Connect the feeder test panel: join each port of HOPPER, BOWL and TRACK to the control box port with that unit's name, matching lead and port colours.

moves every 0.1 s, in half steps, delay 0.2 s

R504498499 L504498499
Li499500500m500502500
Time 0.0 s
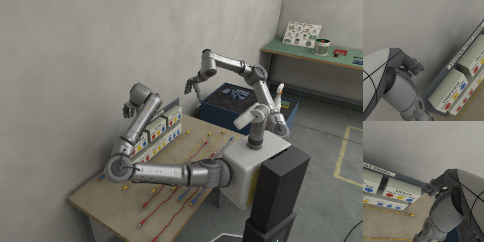C533 R516687603500600500442500582104t509490633i525612635m507613635r489613631e608660616 L441689540500600500558500418104t509510633i525388635m506387635r489387631e438686446

Li497500500m499521498r499511501
Li494500500m498547484r499545493
Li493500500m500558458r500563468
Lm501541454r501553444
Lm502517468r502524450
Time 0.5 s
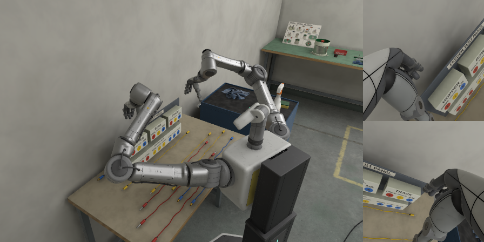C533 R516687603500600500442500582104t509490633i525612635m507613635r489613631e608660616 L441689540500600500558500418094t509510633i522388635m505412632r488405632e438686446

Lm501504487
Lm500501493
Lm500500495r500500498
L503498500
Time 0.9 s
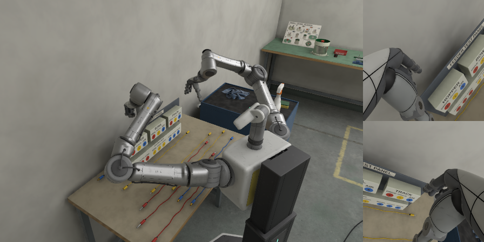C533 R516687603500600500442500582104t509490633i525612635m507613635r489613631e608660616 L441689540500600500558500418073t509510633i517389635m507453585r489457574e438686446

L501496504504502502500
L500492510507502502500
L497486515511504504500
L496482524516506507500e500500497
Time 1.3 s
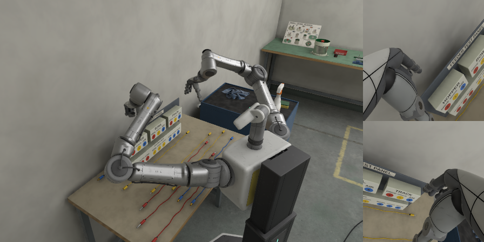C533 R516687603500600500442500582104t509490633i525612635m507613635r489613631e608660616 L441689541500600501557501418073t509510633i517389635m507453580r489457572e438686446

L493476529520508512500e502498493
L492470535524510514500e502500493
L492464538528512516500e502500493
L491456540532516518500e502500490
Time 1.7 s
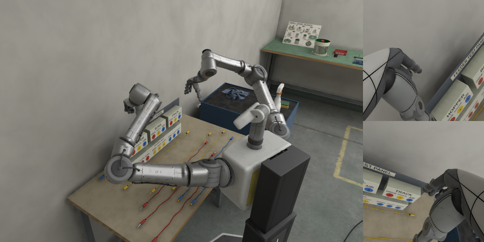C533 R516687603500600500442500582104t509490633i525612635m507613635r489613631e608660616 L439686546495599512554512417073t509510633i517389635m507453580r489457572e438686445

L493448542534518524500e501504489
L497440541538520528500e503504487
L503436539539524533500e503504485
L510430535540528537500e505502483
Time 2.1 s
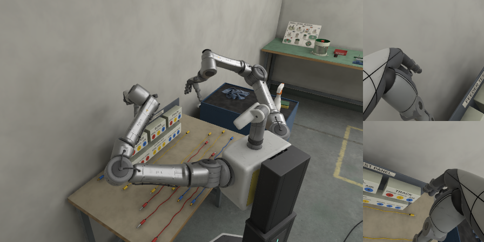C533 R516687603500600500442500582104t509490633i525612635m507613635r489613631e608660616 L436676556485593534541537417073t509510633i517389635m507453580r489457572e439685443

L518424529540530543500e505502483
L529424523540532550500e503506485
L539428517540536555500e503506485
L550434511536538564500e503506487
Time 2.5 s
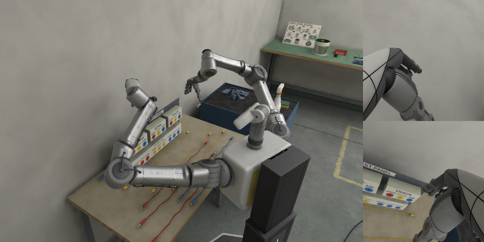C533 R516687603500600500442500582104t509490633i525612635m507613635r489613631e608660616 L437661565471574561511566426073t509510633i517389635m507453580r489457572e440685439

L555444507535538575500e499510493
L555460504533536592500e496516501
L552480504534532612500
L551502505536526630500
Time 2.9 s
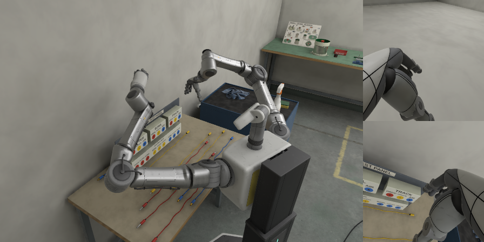C533 R516687603500600500442500582104t509490633i525612635m507613635r489613631e608660616 L446646569465538585459576449073t509510633i517389635m507453580r489457572e441686436

L553522508539522643500e483532529
L557536510540518651500
L566548508542518654500
L577550502544522652500
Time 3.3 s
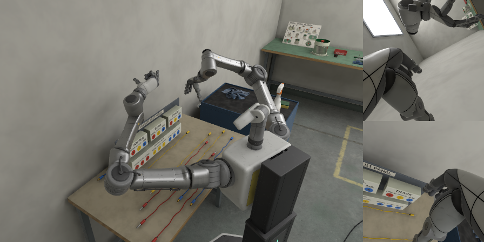C533 R516687603500600500442500582104t509490633i525612635m507613635r489613631e608660616 L458644570477476594403505477073t509510633i517389635m507453580r489457572e438692440

R504498499 L583554495541528652500e494490533
L581554486538532649500e499472527
L569554477536536646500e502464522
L550556473532538641500e507456515
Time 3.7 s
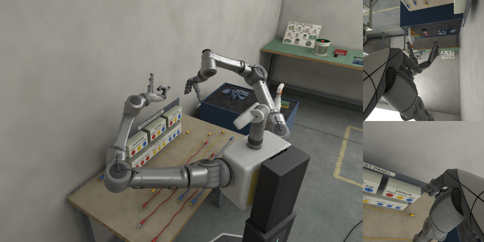C533 R516687603500600500442500582104t509490633i525612635m507613635r489613631e608660616 L474652570529451582437425478073t509510633i517389635m507453580r489457572e437692445

L526558469525538636500e511452507
L499554464516536628500e513452503
L477546462507534620500e514454499
L460536460500532611500e516456497
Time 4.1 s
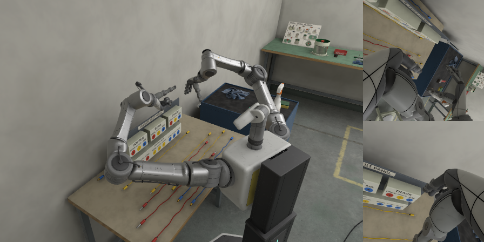C533 R516687603500600500442500582104t509490633i525612635m507613635r489613631e608660616 L487667564581496558524411461073t509510633i517389635m507453580r489457572e439683446

L447526460494528600500e515462496
L437516461489524588500e513468494
L435508458486520578500e512472493
L438500458484514569500e512476493
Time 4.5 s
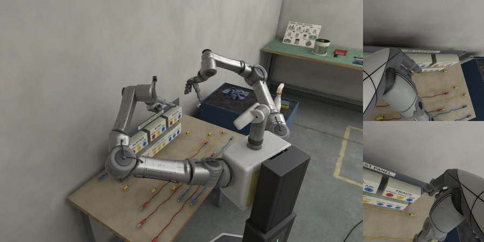C533 R516687603500600500442500582104t509490633i525612635m507613635r489613631e608660616 L477679554569560539571453447073t509510633i517389635m507453580r489457572e442674444

L443494461483510558500e511478494
L451488465484508547500e509482495
L460486470486506537500e507486497
L470488475488504530500
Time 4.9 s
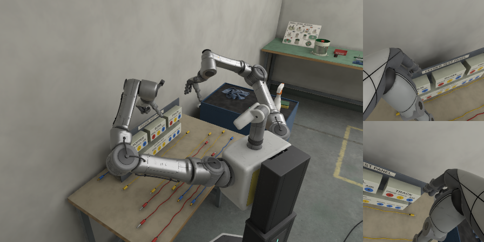C533 R516687603500600500442500582104t509490633i525612635m507613635r489613631e608660616 L460681544530593522580489441073t509510633i517389635m507453580r489457572e446668441

L481492482491502520500
L491494489494502512500
L499496496
hold
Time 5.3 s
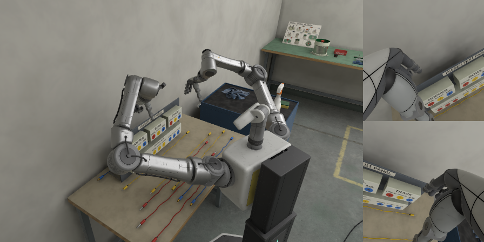C533 R516687603500600500442500582104t509490633i525612635m507613635r489613631e608660616 L453679539513598515579499439073t509510633i517389635m507453580r489457572e447667440

hold
hold
hold
L507496499
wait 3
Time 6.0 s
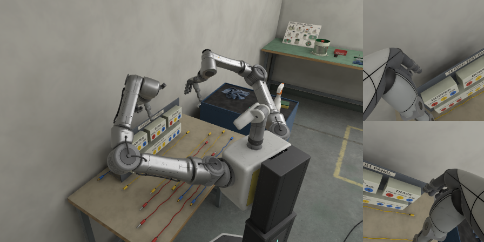C533 R516687603500600500442500582104t509490633i525612635m507613635r489613631e608660616 L452679538511598514579500438073t509510633i517389635m507453580r489457572e447667440

hold
Ri498500500m499491500r500498500
Ri496500500m498468493r499474500
Ri493500500m499444471r499442481
Ri494500499m501449453r500437454
Rm502470455r501462446
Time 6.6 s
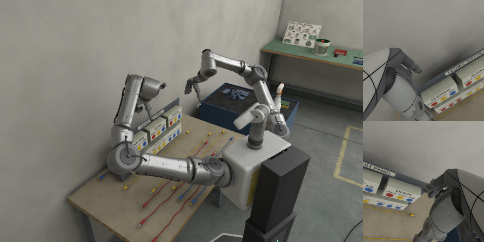C533 R516687603500600500442500582100t509490633i523612635m505599634r488605632e608660616 L452679539511598514579500438073t509510633i517389635m507453580r489457572e447667440

Ri498502499r502488464
Rm500498490
Rr501500494
Rr500500496 B500499502
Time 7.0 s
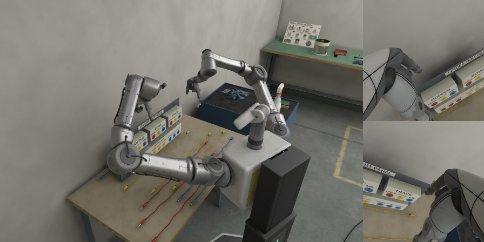C533 R516687603500600500442500582072t509490633i517608636m506547583r489544578e608660616 L452679538511598514579500438073t509510633i517389635m507453580r489457572e447667440

B497495511
Rr500500499 B493488526
B488481543
B485475556
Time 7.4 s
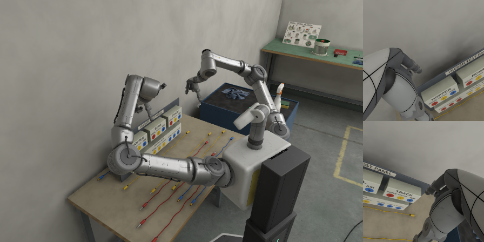C533 R515687602500600500441500581072t509490633i516610635m506547580r489543572e607660616 L452679537511598514580500439073t509510633i517389635m507453580r489457572e448667438

B483471564
B483469568
B484471565
B486475556
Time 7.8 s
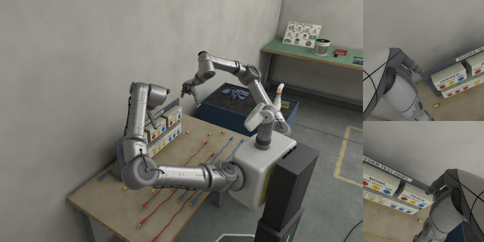C533 R509686590500600500429500571072t509490633i516610635m506547580r490543572e598660618 L457678516508598516588500452073t509510633i517389635m507453580r489457572e468667418

B488480544
B492488528
hold
hold
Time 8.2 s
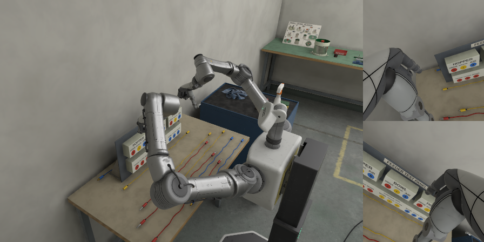C533 R505687577500600500418500558072t509490633i516610635m506547580r490543572e587660619 L466678495506598517595500468073t509510633i517389635m507453580r489457572e493667400

hold
hold
hold
hold
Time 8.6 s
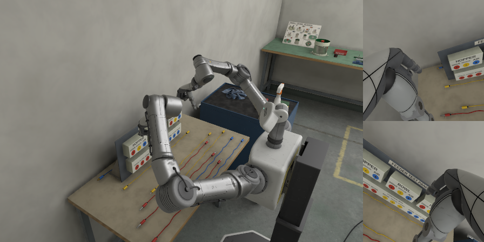C533 R503687575501600500417500556072t509490633i516610635m506547580r490543572e585660619 L466679493506598517595500470073t509510633i517389635m507453580r489457572e495667399

R504498501 L504498501 B500502495
B501506482
B502511465
B504515451
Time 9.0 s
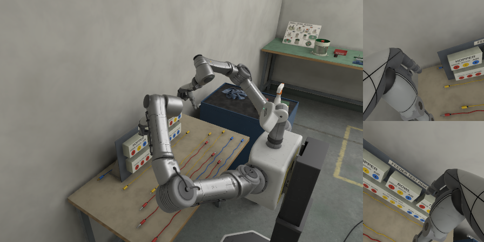C533 R505687576500600500418500557072t509490633i516610635m506547580r490543572e586660619 L467678493505598517595500469073t509510633i517389635m507453580r489457572e495667399

B504519440
B505521433
B505522430
B505521432
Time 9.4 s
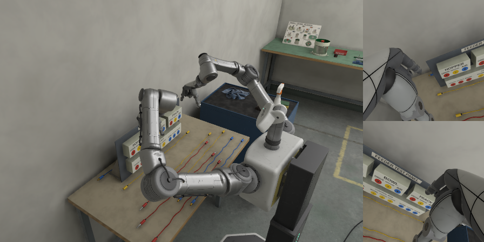C533 R514687588500600500428500569072t509490633i516610635m506547580r490543572e604660617 L463679512508598516589500454073t509510633i517389635m507453580r489457572e474667417

B504519438
B504516449
B503512462
B501507477
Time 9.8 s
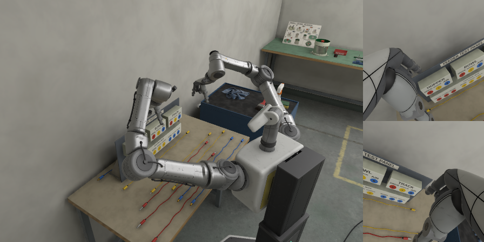C533 R527687598500600500441500581072t509490633i516610635m506547580r490543572e619660612 L464679533511598514580500440073t509510633i517389635m507453580r489457572e460667434

hold
hold
hold
hold
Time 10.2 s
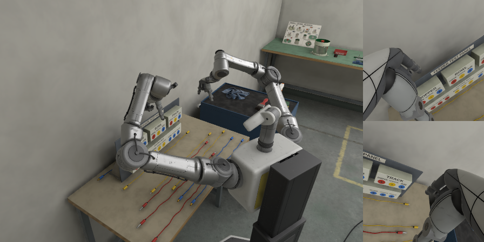C533 R533687602500600500447500585072t509490633i516610635m506547580r490543572e626660609 L466679542512598513575500434073t509510633i517389635m507453580r489457572e454667444

hold
R500512506500504503500t501505501i500498501 L497510497501496499500t501495501i500503501
R497528514498508507500t501508501i500494501 L490524492504490499500t501492501i499507501
R492552527497514511500t502511500i500491500 L481544488507480496500t502489500i500509500
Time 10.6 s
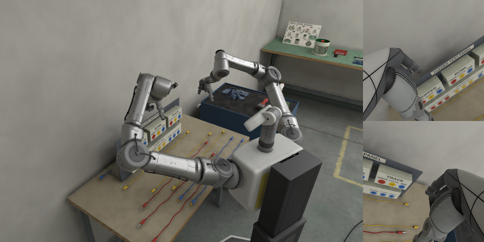C533 R533687602500600500447500585072t509490633i516610635m506547580r490543572e626660609 L466679542512598513575500434073t509510633i517389635m507453580r489457572e454667444

R487574536495520515500t502510500i500490500 L472562485510472496500t502490500i500510500
R484590545492524518500t502510499i500491499 L467574484512468495500t502490499i500509498
R484594547492526521500t502510496i500491496 L464580484513466494500t502491496i500510496
R484594547493526520500t502510493i500490492 L464580481513466494500t502490493i499510492
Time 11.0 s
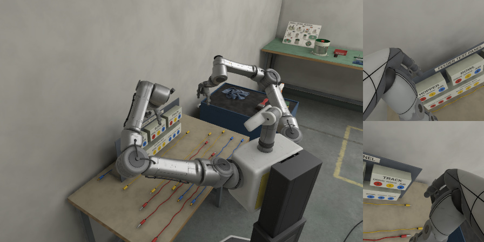C533 R530700609491600497458499591053t511503634i516598636m506547580r490543572e627670614 L460690539512597521585501447054t511497634i517401636m507453580r489457572e455672435

R484594545493526520500t503510490i500490490 L464580481513466494500t503490490i500510490
R483594543495526521500t502509492i500491492 L464580481513464496500t502490492i500509492
R482596546496526520500t502510496i501491496 L464580481513464496500t502490495i501509496
R482598546498526521500t501508498i501490498 L465580483514466498500t501492498i501510499
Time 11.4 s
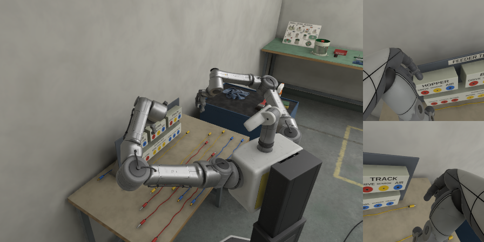C533 R525718618478597495474499597035t513515627i516586628m506547580r490543572e627679618 L453706537510594532595501467035t513485627i516414627m507453580r489457572e456675428

R481596544500526521500i501490500 L465580483514466501500i501511500
R483594543500526521500i500495500 L465580480514464501500i501505500
R483594543500526521500t500503500i500496500 L467580482514464501500t500497500i500504500
R483596543503526521500t500502501i500497500 L470582484513464502500t500498500i500502500
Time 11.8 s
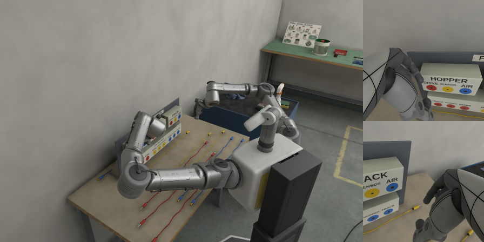C533 R520739628463593498493499600019t516525622i518574624m506547580r490543572e626692621 L444723534503590543600501493019t516475622i517427624m507453580r489457572e457678423

R481596544503526521500t500504500 L474582486513464502500t501496500
R481594542503528521500t501505500 L482582489514466503500t501496500e477514546
R484592536503528521500t500506498i501493497m500500499r500500499 L492584494514466506500t500500501
R487582531506528522500t500501500i500499500m500500501 L499582496512464508500t500496499i501506498m500500499r500499498
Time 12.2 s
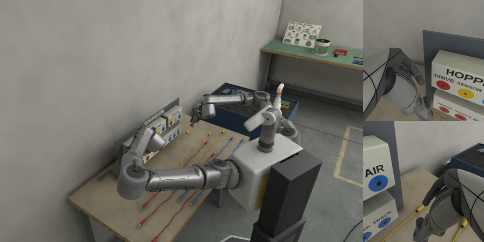C533 R514762639448585508515500599014t516529622i518570624m506547580r490543572e621711621 L436744530488584552597500522014t516471622i518430624m507453580r489457572e454681428

R490572525508526520500t500501500m500500501 L502584496511464506500t500499500i500501500m500499500r500499500
R494554517505520514500t500500501 L500586497511464506500t500496499i500503499m500499500
R497534508504514510500r500500501 L500586497512464508500t500499501i500498501m500500501r500500501
R500514503 L501582499511466509500e472562588
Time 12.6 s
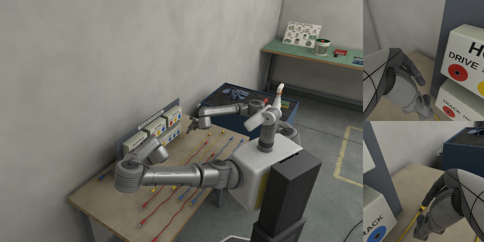C533 R511778645440577520532500595010t517532622i518569624m506547580r490543571e618721620 L434760530473579555590501543009t517468622i518433623m507453579r489456571e449686439

L501574499510468508500e479558581
L501554499507476505500
L501534499506484503500
L501516499
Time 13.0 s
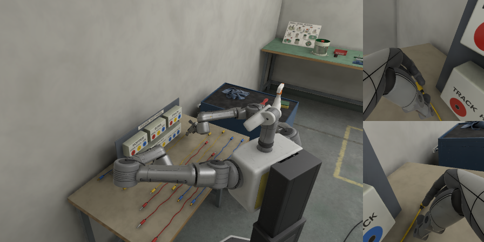C533 R510782646438574525537500593009t517532622i518569624m506547580r490543572e616725619 L432779529454572552575500566009t517468623i518431624m507453580r489456572e443700458

hold
hold
R503498500
hold
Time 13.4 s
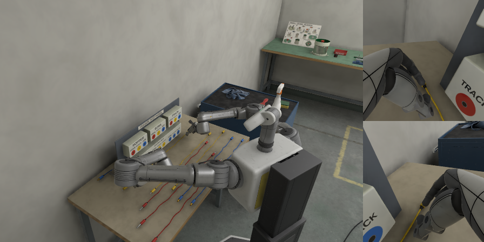C533 R510782646438575525537500593009t517532622i518569624m506547580r490543572e616725619 L432782529451571551572500569009t517468623i518431624m507453580r489456572e442703460

L503496500500498500500
R504496499
R506496500
hold
hold
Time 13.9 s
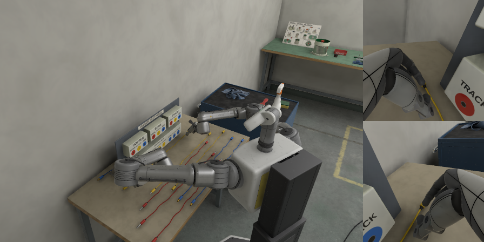C533 R511782646438575525537500593009t517532622i518569624m506547580r490543572e616725619 L432782529451571551572500570009t517468623i518431624m507453580r489456572e442703460

hold
R496506504 L496506504
R488514508 L488514508
R477524513 L478522515
R470528517 L471528519500502500500
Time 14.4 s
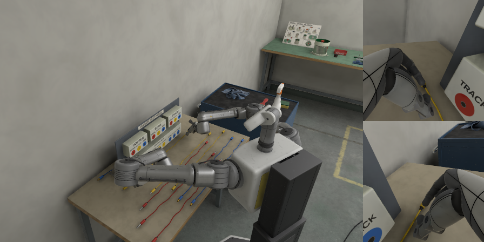C533 R510782647438574525537500593009t517532622i518569624m506547580r490543572e616725619 L432783530451571551572500570009t517468623i518431624m507453580r489456572e442703460

R468528521 L469528520
R469524520500500503500 L474524519
R478520515 L481520515
R490516507e478508491 L491516508
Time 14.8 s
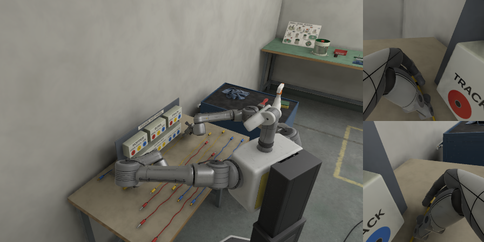C533 R504789651438575525537500593009t517532622i518569624m506547580r490543572e609729617 L426789533451571551572500569009t517468623i518431624m507453580r489456572e442706463

R507512496e490492498 L507510496
R522508485e504490504 L522510485
R534508475 L535510479500500500500
R542506469 L545504475
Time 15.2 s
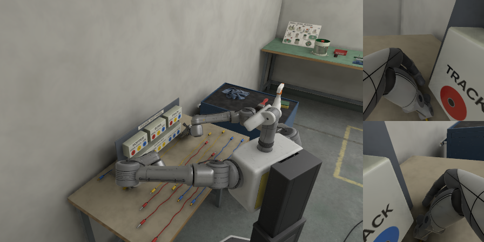C533 R501792652438574525537500593009t517532622i518570624m506547580r490543572e606730615 L423792535451571551572500569009t517468623i518431624m507453580r489456572e442708465

R545502467 L551504470i499499500
R548506464t500499500 L552504468t500501500r501501500
R548504464i499500499 L551504467t500502499
R545504467 L547502471i498497501
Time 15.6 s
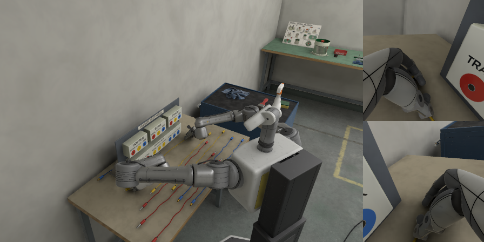C533 R508793647437574525537500593009t517533622i519569624m506547580r490543572e612728617 L431793531451571551572501569008t517467622i520432623m507453580r489456572e442709464

R536496478 L533494480t500503500i498496501
R523482487t500498500 L520480490i498496501e500488503
R513456494i499503501 L512454492t499503501
R510436493t500499500 L512434492t500500501i499499500
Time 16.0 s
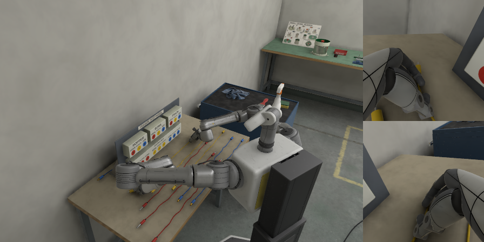C533 R517792640438574525537500593007t517533622i518567622m506547580r490543572e618728619 L440793525451571551572501569009t517467621i518432623m507453580r490457572e442711464

R513438491 L515438492i500501499
R513452491i500499500 L513452494
R509472498i500499500 L507474496
Li500501500
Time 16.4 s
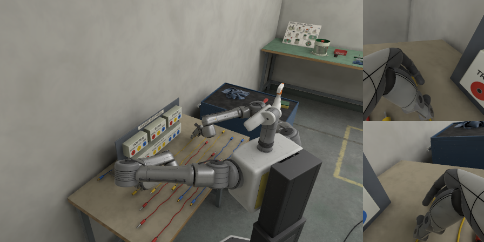C533 R519782638437574525537500593010t517532622i518570623m506547580r490543572e621721621 L442782524451571551572500569011t516469623i518429624m507453580r490457572e442704460

hold
hold
hold
hold
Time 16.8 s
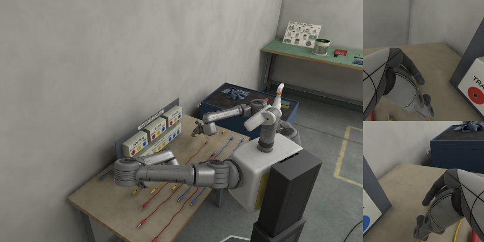C533 R520779638438574525537500593010t517532622i518569624m506547580r490543572e622719621 L443779523451571551572500569011t517468623i518430623m507453580r490457572e442702459

R511486501500498497500 L490498495500506500500
R524470502499496496500 L473498492500512500500
R541444506499492493500t500501500 L453496484497520500500
R556426508498486489500 L434496479496528498500
R565414509496484487500 L422496474497532497500
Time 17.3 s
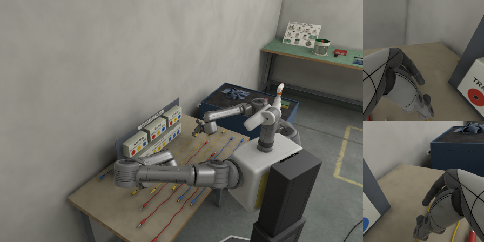C533 R523775639439576523535500594010t517532622i518569624m506547580r490543572e628714622 L439779523454571554576500565011t517468623i518430623m507453580r490457572e444698451

R567408512496484487500 L416498476497536497500
R567408512496484487500 L411498489496538498500
R569408513496484484500 L411496503496538498500
R569408513496482484500 L411496519497538500500
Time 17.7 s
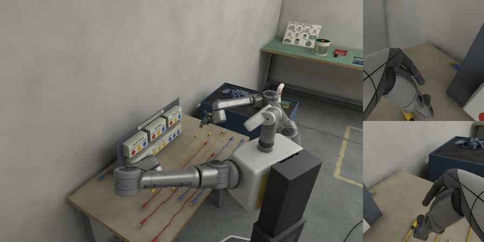C533 R535759640443581516526499597009t517532622i518569624m506547580r490543572e640702622 L424779519467573560588500548010t517468623i518430623m507453580r490457572e448692435

R569408513495482486500 L411496530497536500500
R569408513495484486500 L411498536494536500500
R567410511498484486500 L415498537494536500500e486506535
R563416510499484487500 L423500535497534500500
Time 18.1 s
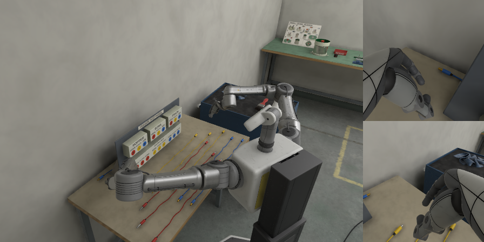C533 R549740642451587508514499599009t517532622i518569624m506547580r490543572e657689619 L406779523485575564598500522010t517468623i518430623m507453580r490457572e451689429

R559422508499486487500 L433502531499532499500
R548436508499488490500 L452508528499526499500e481488574
R535452506499492493500 L466502523500518500500
R528466504500494494500 L473490512501512504500
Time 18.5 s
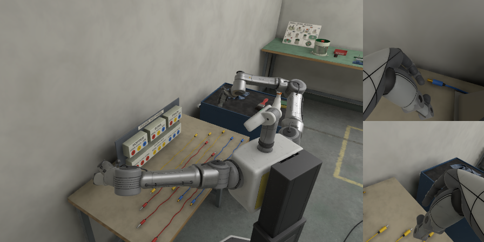C533 R563722644459591502503499600009t517532622i518569624m506547580r490543572e670681612 L390781530503578563600499497010t517468623i518430623m507453580r490457572e448690437

R527470505500494494500 L474488505500510506500e497474562
R525468501500494497500 L479498503499508501500e497486557
R523470501500494497500 L480500508497508500500
R531460504500494494500 L481502509499510501500
